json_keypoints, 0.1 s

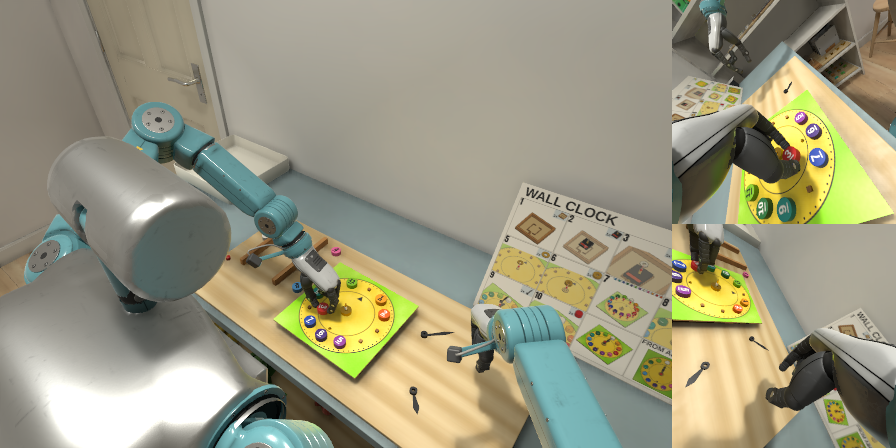R 474 -303 150, 1 0 -100, 83 56 1, 19, tips 15 23 124, 15 71 125, 6 44 74. L 433 23 78, 0 0 -100, -17 99 0, 10, tips 15 -29 124, 15 -64 125, 7 -44 63. Base. Camera -8 -421 801, 58 52 -62, 64 -77 -4
{"right": {"points": [472.6, -302.5, 269.7, 457.7, -313.5, 149.6, 490.0, -291.8, 149.9], "thumb": [14.9, 23.2, 124.3], "index": [15.3, 70.5, 125.3], "middle": [6.0, 43.7, 74.0]}, "left": {"points": [433.3, 22.3, 198.2, 430.7, 37.6, 78.3, 435.8, 7.8, 78.2], "thumb": [15.2, -29.1, 124.2], "index": [15.0, -64.4, 125.4], "middle": [6.7, -44.4, 62.7]}, "base": [0.0, 0.0, 0.000]}

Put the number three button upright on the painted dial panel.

{"right": {"points": [472.7, -303.1, 269.1, 457.9, -313.8, 149.0, 489.7, -292.4, 149.3], "thumb": [14.8, 23.3, 124.3], "index": [15.4, 70.0, 125.2], "middle": [5.8, 43.2, 73.6]}, "left": {"points": [438.8, 6.5, 198.2, 435.5, 16.3, 78.3, 441.9, -2.6, 78.2], "thumb": [16.1, -42.2, 121.2], "index": [17.5, -51.9, 122.1], "middle": [6.7, -44.5, 62.6]}}
